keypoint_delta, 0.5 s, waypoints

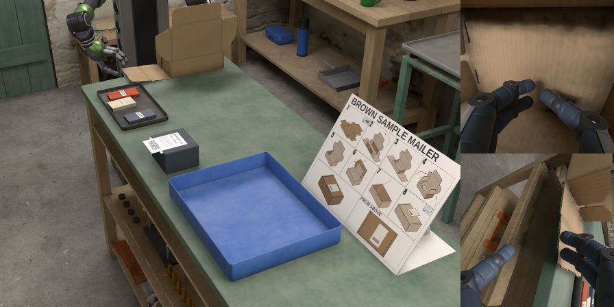R -447 1020 2230, 80 58 -17, 53 -81 -26, 55, tips 0 -36 146, 12 36 147, -12 36 147. L -130 988 2247, -26 94 -24, 86 34 38, 7, tips 0 12 146, 12 -12 147, -12 -12 147. Base. Camera 1878, 0 54 84, 100 0 0

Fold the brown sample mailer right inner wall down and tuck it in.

R512557486518469450497464468t500500500i500500500m500497500 L499532503495497498507501503t500489497i500509498m500509498 B500500499
